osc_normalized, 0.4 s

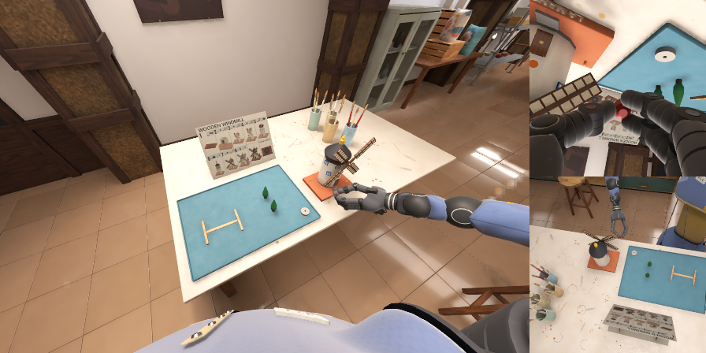R 583 -359 162, 62 58 -53, -73 67 -12, 5, tips 0 -13 175, 15 12 176, -15 16 178. Base. Head -3 47. Camera 132 -13 777, 68 -3 -73, -5 -100 -1

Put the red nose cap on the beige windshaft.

[0.075, -0.325, 0.135, 0.285, -0.231, -0.257, 1.00, 0.000, 0.000, 0.000, 0.000, 0.000, 0.000, 0.000, 0.000, 0.000, 0.000, 0.000, 0.000, 0.000, 0.000]
